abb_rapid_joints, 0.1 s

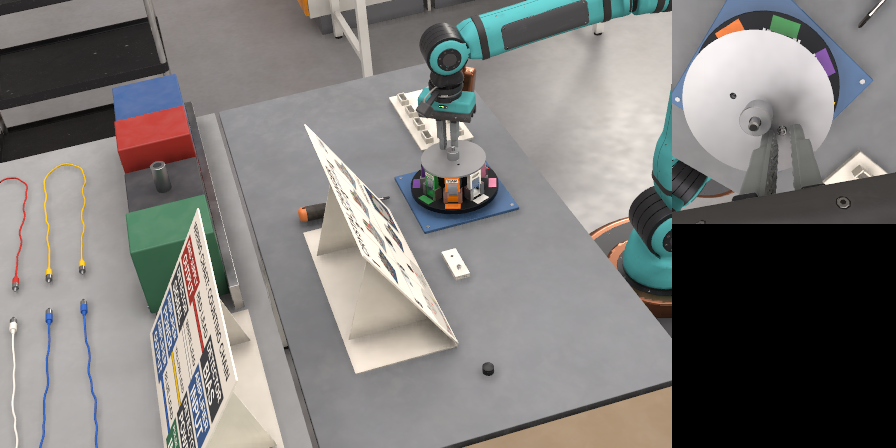R joints -10 -8 106 0 81 122, 570 94 973, 0 0 -100, 93 -36 0, 14. Camera 632 1678 2041, 10 -78 -62, -99 -3 -12
MoveAbsJ [-10.5,-7.5,106.2,-0.1,81.5,121.6], vmax, fine, tool0;
g_MoveTo 13.7;

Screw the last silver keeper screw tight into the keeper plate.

MoveAbsJ [-10.8,-7.7,103.6,-0.1,84.1,121.9], vmax, fine, tool0;
